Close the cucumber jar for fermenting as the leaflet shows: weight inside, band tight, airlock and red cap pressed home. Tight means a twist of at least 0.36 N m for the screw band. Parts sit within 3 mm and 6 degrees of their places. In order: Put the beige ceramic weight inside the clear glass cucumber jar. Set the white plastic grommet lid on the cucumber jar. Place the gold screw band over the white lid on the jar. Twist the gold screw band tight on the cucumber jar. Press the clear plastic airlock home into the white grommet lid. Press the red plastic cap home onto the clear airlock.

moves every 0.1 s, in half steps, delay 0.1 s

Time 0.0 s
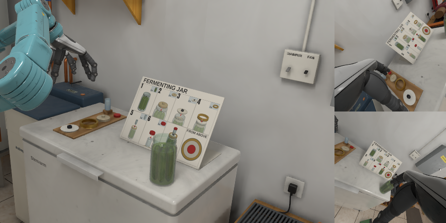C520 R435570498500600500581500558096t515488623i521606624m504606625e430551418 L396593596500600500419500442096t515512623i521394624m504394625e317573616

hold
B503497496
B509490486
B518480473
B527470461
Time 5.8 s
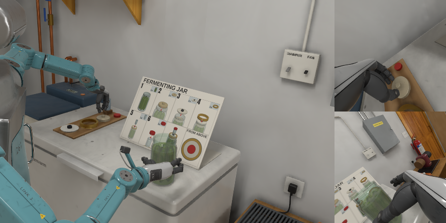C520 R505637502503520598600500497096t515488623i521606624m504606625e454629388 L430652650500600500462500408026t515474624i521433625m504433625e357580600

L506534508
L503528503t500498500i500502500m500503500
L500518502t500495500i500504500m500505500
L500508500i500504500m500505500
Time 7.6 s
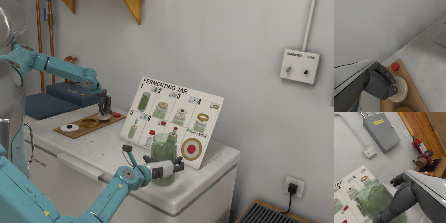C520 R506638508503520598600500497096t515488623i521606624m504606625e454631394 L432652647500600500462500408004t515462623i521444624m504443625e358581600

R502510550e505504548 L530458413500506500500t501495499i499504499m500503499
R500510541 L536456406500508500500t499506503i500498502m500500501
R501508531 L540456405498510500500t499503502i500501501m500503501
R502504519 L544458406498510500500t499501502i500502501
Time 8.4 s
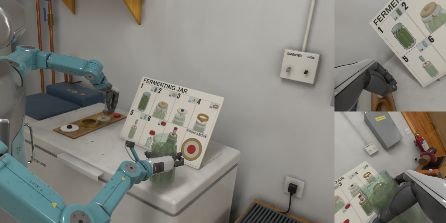C520 R507641520503520598600500497096t515488623i521606624m504606625e455633407 L447636612500600501451500413000t515459624i521448626m504449625e362581601

Lt501491497i499506498
L496502507500500500500t501494498i499504498m500501499
L486506525500498500500t501502499i500497499m500494500
L474514547500494500500t500512500i500489500m500491499
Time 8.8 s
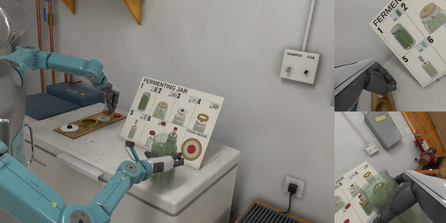C520 R507641520503520598600500497096t515488623i521606624m504606625e455633407 L446636615500600500452500412000t515458624i521448625m504449625e361580601

L464522569500488500500t500515500i500487500m500486500
L459526585500484500500t500513501i500488501m500487501
L453528591500480500500i500493500
R500500500 L453528589500480498500
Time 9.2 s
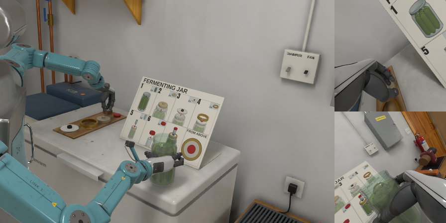C520 R507641520503520598600500497096t515488623i521606624m504606625e455633407 L437641631499600500462500408024t515473624i521434625m504434625e356579600

Ri500499500 L457524582500484498500
L465520568500488500500
L477518544
Ri500501500 L488516522
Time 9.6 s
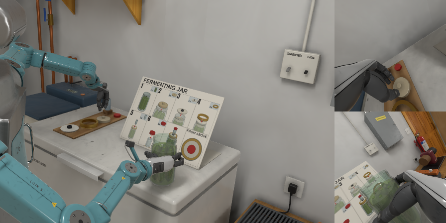C520 R507641520503520598600500497096t515488623i521605624m504606625e455632407 L430645644500600500470499405026t515474624i521433625m504433625e355578599

L496514509
L500510502
hold
hold
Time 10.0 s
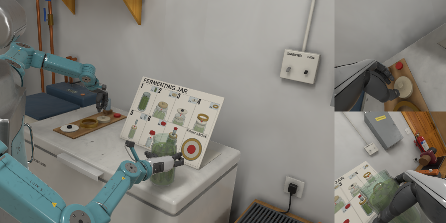C520 R507641520503520598600500497096t515488623i521606624m504606625e455632407 L429648646500600500470500405026t515474624i521433625m504433625e355579599

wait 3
L505512503
L511526507
L513536507
L511536507
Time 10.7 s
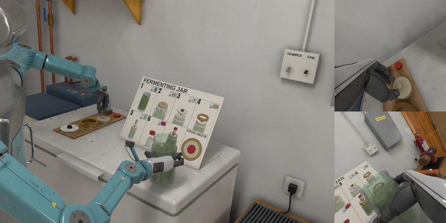C520 R507641520503520598600500497096t515488623i521606624m504606625e455633407 L431651647500600500470500405026t515474624i521433625m504433625e358580600

L507534504
L501528502t500496500i500502500m500503500
L500516500t500493500i500504500m500505500
L500506500i500504500m500505500
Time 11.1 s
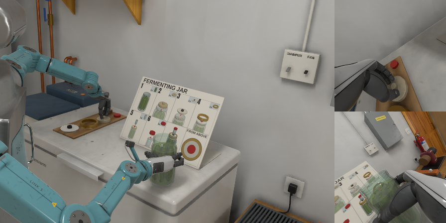C520 R507641520503520598600500497096t515488623i521606624m504606625e455632407 L432657648500600500470500405025t515473625i521433625m504433625e360582600

L500502500t500495500i500504500m500505500
Lt500495500i500504500m500505500
Lt500495500i500504500m500505500
Lt500494500i500505500m500500499
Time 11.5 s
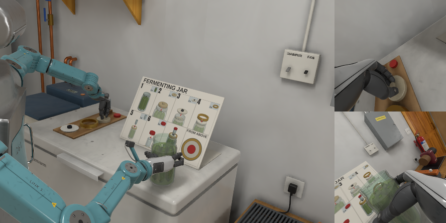C520 R507641520503520598600500497096t515488623i521606624m504606625e455632407 L432658647500600500470500405014t515467625i521438625m504439626e360582600

Lt500495498i500502499m500502499
Lt501489496i500505498m500504498
Lt502484493i499509496m501507497
Lt502483493i499510496m501507497
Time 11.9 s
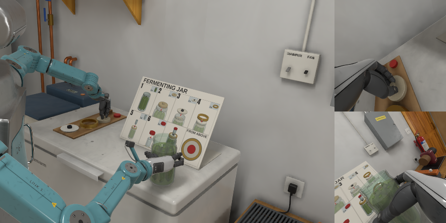C520 R507641520503520598600500497096t515488623i521606624m504606625e455633407 L432658647500600500470500405009t515465624i521441625m504440625e360582600

Lt501484494
Lt501489497i500506498m500505498
hold
L500494498
L501480496t501487496i499507498
R500500502i500499500 L507464481t501488496i499506498
L515456454
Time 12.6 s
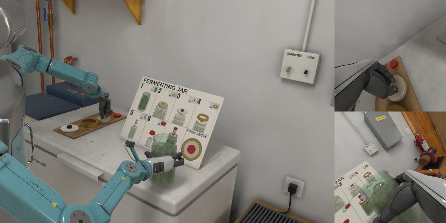C520 R507641520503520598600500497096t515488623i521606624m504606625e455633407 L432657647500600500470500405009t515465624i521441625m504440625e360582600

L524452430500504500500
L531448415500506500500t501486495i500508497m501506498
Ri500501500 L536450406500508500500t501485495i500509497
L541452401500512500500t501484495m501507498
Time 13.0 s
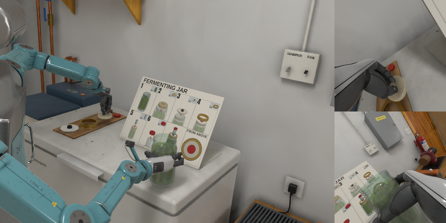C520 R507641520503520598600500497096t515488623i521605624m504606625e455633407 L436647634500600500468500405009t515464624i521441625m504440625e358580600

L543454401500514500500i499509497m500507497
L545456402498514501500
L547458402498514501500
L551458403500514500500
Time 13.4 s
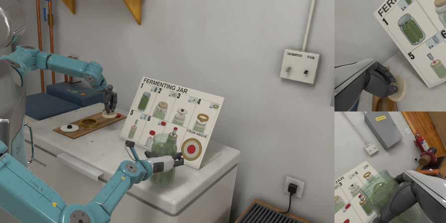C520 R507641520503520598600500497096t515488623i521607624m504606625e455633407 L446636611500600500458500409009t516464624i522441625m504440625e365582601

Ri500499500 L551460403500516500500e567512502
L553460404500516500500
L554460404500516500500
L554464404498514501500
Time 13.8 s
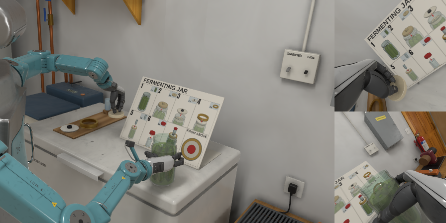C520 R507641520503520598600500497096t515488623i521605624m504606625e455633407 L457628591500600501449501414009t516464624i521441625m504440625e380585601

L556464407498514501500
L558464407500516500500
L560466406500516500500e599498467
L562468406500516500500e596492460
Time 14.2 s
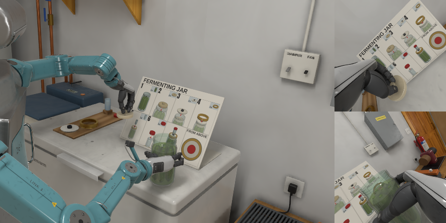C520 R507641520503520598600500497096t515488623i521605624m504606625e455633407 L469620572500600500440500420009t516464624i521441625m504440625e401586596

L564470407500516500500e592480455
L564470409500516500500e582460452
L564472409500516500500e577454447
L566476409500516498500e575466438
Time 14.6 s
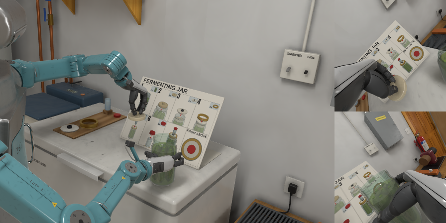C520 R507641520503520598600500497096t515488623i521605624m504606625e455633407 L481615555499600500432500427009t516464624i521441625m504440625e415582588

L568480408499514498500e573480431
L568484408498512500500e568486426
L565490411500510500500
L562498414500508498500
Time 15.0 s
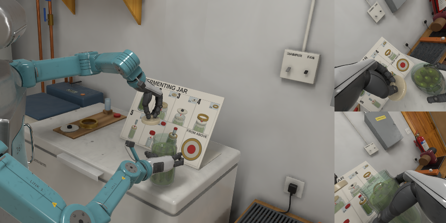C520 R507641520503520598600500497096t515488623i521605624m504606625e455633407 L497610533499600500424499435009t516464624i521441625m504440625e434576570

L552506430
L534516453
L518520476
L506518491
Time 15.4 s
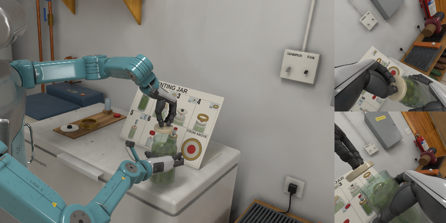C520 R507641520503520598600500497096t515488623i521605624m504606625e455633407 L506612520500600500423500437009t516464624i521441625m504440625e440577559

R500500500 L502512499
hold
hold
hold
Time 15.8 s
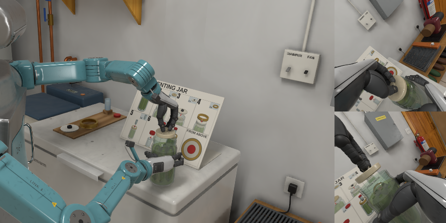C520 R507641520503520598600500497096t515488623i521605624m504606625e455633407 L507614520500600500423500437009t516464624i521441625m504440625e440578559

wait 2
L499504504
L499510506
L499520504
L500528500
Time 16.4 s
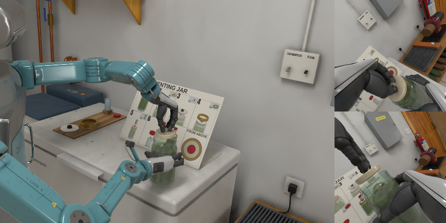C520 R507641520503520598600500497096t515488623i521605624m504606625e455633407 L507616520500600500423500437009t516464624i521441625m504440625e440579560

L500536500
L500536500e497512505
L500534500
L500528500
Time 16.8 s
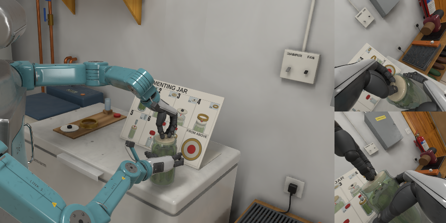C520 R507641520503520598600500497096t515488623i521605624m504606625e455633407 L507622520500600500423500437009t516464624i521441625m504440625e440582560

L498518500
L500506500
hold
hold
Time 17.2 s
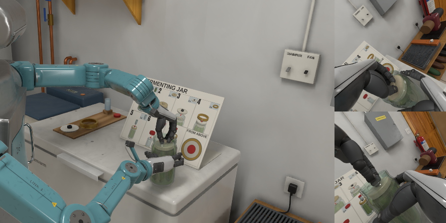C520 R507641520503520598600500497096t515488623i521605624m504606625e455633407 L507626520500600500423500437009t516464624i521441625m504441625e440584560

hold
Lt500492497i499505498m500504498
R500500502t500502501i500493502m500497500 L500500500500498500500t500499500i500500501m500500501
Rt500508501i500487501m500492500 Lt500501500i500499500m500499500
Rt500512501i500485501m500488500 L500500502t500501500i500498500m500498500
Rt500501500i500501500m500488500 Lt500501499i500498499m500497499
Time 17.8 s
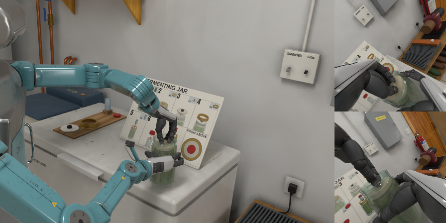C520 R507641520503520598600500497096t515489623i521600625m504603625e455633407 L507626520500600500423501436011t515466625i521440626m503440626e440584560

Rt501511504i500494501m500499500 Lt500502500i500497500m500496500
Rt501526507i499483502m500495500 Lt500510500i500492500m500490500
Rt501540506i499473502m500490501 Lt500509500m500488500
Rt500542504i499470501m500486500 Li500496500m501488500
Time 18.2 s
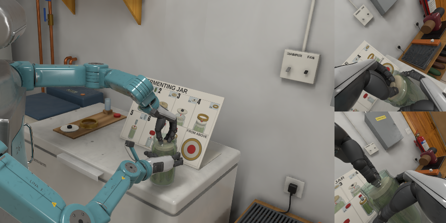C520 R507641521503520598600500497095t516490623i521600624m504601625e454633407 L507626520500600500423501436021t515471624i521433625m504437624e440584560

Ri499469501m500485500 L501500502m500488501
Ri499468501m500484500 L501484502t500506500m500488502
Rt500532501i500468501 L499468504t499507501m500488503
L493466511m500490503
